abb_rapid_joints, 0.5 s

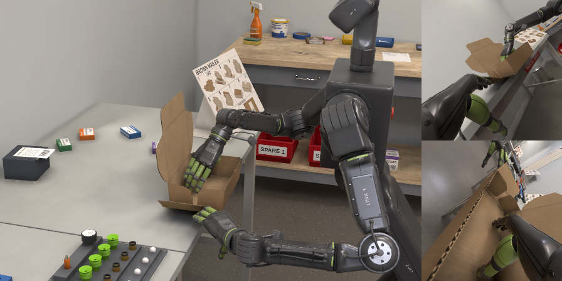R joints 35 28 -45 102 57 -65 -46, 476 -49 864, 33 0 -94, 6 100 2, 96, tips 14 -13 122, 21 105 125, 4 106 125, -13 107 122, -28 104 102. L joints -27 27 19 111 108 -53 -82, 352 252 859, 47 -48 -74, -51 54 -67, 96, tips 15 12 123, 21 -105 124, 4 -105 126, -12 -107 122, -28 -104 102. Torso joints 450. Base. Camera -28 1659 1704, 25 -90 -36, -96 -27 1
T_ROB_R: MoveAbsJ [35.4,28.2,-45.3,101.5,57.1,-65.3,-46.3], vmax, fine, tool0;
T_ROB_R: g_MoveTo 96.0;
T_ROB_R: Set_thumb [13.9,-12.8,121.6];
T_ROB_R: Set_index [21.1,104.7,124.5];
T_ROB_R: Set_middle [4.2,106.1,125.1];
T_ROB_R: Set_ring [-12.8,106.8,121.7];
T_ROB_R: Set_little [-28.1,104.1,102.4];
T_ROB_L: MoveAbsJ [-27.1,27.2,18.7,110.9,108.0,-52.8,-81.6], vmax, fine, tool0;
T_ROB_L: g_MoveTo 96.0;
T_ROB_L: Set_thumb [14.9,11.9,123.1];
T_ROB_L: Set_index [20.9,-105.5,124.3];
T_ROB_L: Set_middle [4.0,-105.5,125.7];
T_ROB_L: Set_ring [-12.4,-106.6,121.8];
T_ROB_L: Set_little [-28.0,-104.3,102.3];
Set_torso [450.2];
Set_base [0.0,0.0,0.0];

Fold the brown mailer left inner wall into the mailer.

T_ROB_R: MoveAbsJ [34.9,28.1,-45.9,100.3,57.0,-65.0,-47.2], vmax, fine, tool0;
T_ROB_R: g_MoveTo 88.3;
T_ROB_R: Set_thumb [19.0,-7.9,123.4];
T_ROB_R: Set_index [23.6,90.9,127.4];
T_ROB_R: Set_middle [4.3,105.7,125.3];
T_ROB_R: Set_ring [-12.7,106.7,121.9];
T_ROB_R: Set_little [-28.0,103.5,102.9];
T_ROB_L: MoveAbsJ [-26.8,29.0,18.4,115.2,105.8,-50.6,-75.6], vmax, fine, tool0;
T_ROB_L: Set_thumb [14.9,11.7,123.1];
T_ROB_L: Set_index [21.3,-105.9,124.7];
T_ROB_L: Set_middle [3.5,-107.5,124.7];
T_ROB_L: Set_ring [-12.8,-106.8,121.9];
T_ROB_L: Set_little [-28.0,-104.5,102.3];
